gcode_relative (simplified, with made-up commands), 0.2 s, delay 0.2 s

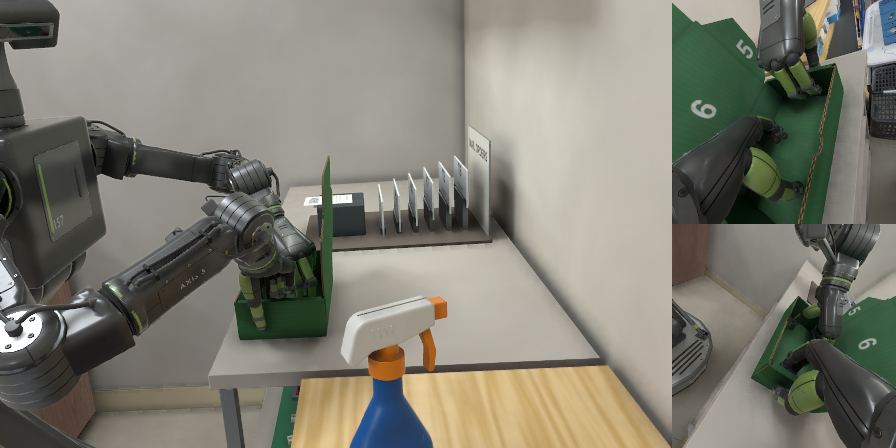R 440 -134 855, 1 2 -100, 4 100 2, 6, tips 18 36 122, 23 57 124, 5 57 124, -10 43 56, -22 42 51. L 464 -3 837, 0 0 -100, -69 73 0, 69, tips 16 -6 125, 24 -90 125, 7 -91 125, -10 -41 64, -22 -40 58. Base. Camera 606 -1010 1272, -4 96 -29, 100 3 -7

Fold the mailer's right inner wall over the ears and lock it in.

T1 G91 G1 X0.6 Y-0.2 Z5.0 A0.0 B0.0 C0.0 S14.5
T1 M100 (thumb) 0.0 -6.0 0.9
T1 M100 (index) 0.0 5.3 0.1
T1 M100 (middle) -0.9 4.2 0.0
T2 G91 G1 X0.5 Y0.1 Z-0.3 A0.0 B0.0 C0.0 S70.7
